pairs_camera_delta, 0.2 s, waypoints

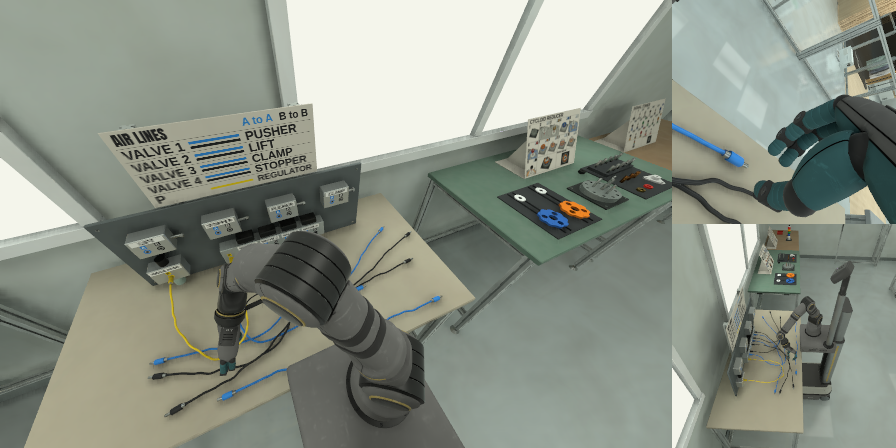R -258 327 555, -27 69 67, 6 71 -70, 23, tips 13 22 104, 20 57 105, 5 57 105. Base. Camera 759, 0 -69 -72

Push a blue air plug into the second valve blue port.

position x=-22 y=+55 z=-21 rotation rx=-3.2 ry=-9.4 rz=-8.3 grip=-1 thumb thumb_x=+0 thumb_y=-1 thumb_z=+0 index index_x=+0 index_y=+1 index_z=+1 middle middle_x=-1 middle_y=+0 middle_z=+0 | base forward=+0 left=+0 turn_left=+0.0
